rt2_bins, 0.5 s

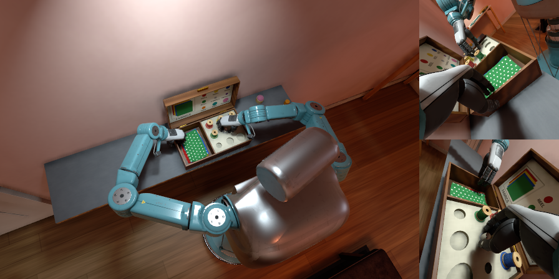R 450 -9 77, 0 0 -100, 63 78 0, 23, tips 16 27 125, 21 65 126, 4 65 126. L 477 234 66, 1 0 -100, -2 100 0, 23, tips 15 -28 124, 21 -66 126, 4 -66 126. Base. Camera 69 347 1136, 32 -23 -92, -40 -91 9

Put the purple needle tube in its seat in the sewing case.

0 128 128 135 128 128 128 179 128 128 128 128 128 128 128 128 128 128 128 128 128 128 128 195 128 128 128 128 128 128 128 128 128 128 128 128
